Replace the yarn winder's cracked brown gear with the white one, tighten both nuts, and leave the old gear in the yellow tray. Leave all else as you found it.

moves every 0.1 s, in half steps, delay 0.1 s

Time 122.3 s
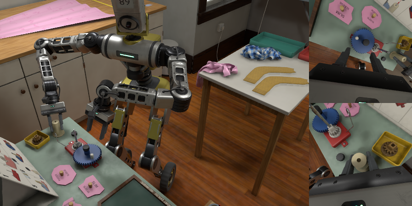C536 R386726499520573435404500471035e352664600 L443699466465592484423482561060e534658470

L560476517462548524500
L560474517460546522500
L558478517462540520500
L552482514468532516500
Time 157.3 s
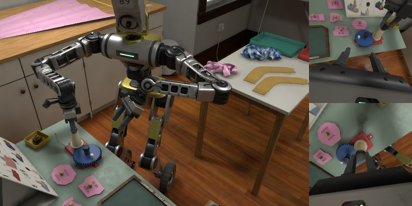C536 R415704477500600499474501597027e373660534 L463692471438573472458500591060e569659483

R500500500500512500500
hold
hold
R500500500500518500500
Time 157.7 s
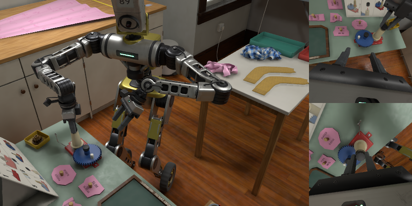C536 R415704477500600500482500598027e373660534 L463692471438573472458500591060e569659483

R500500500500534500500
R500500500500542500500
R498500500500540500500
R498500500500526500500
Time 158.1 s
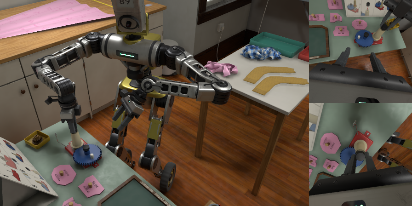C536 R415704477500600500504500600027e373661534 L463692471438573472458500591060e569659483

R500500500500512500500
hold
hold
R500500500500502500515
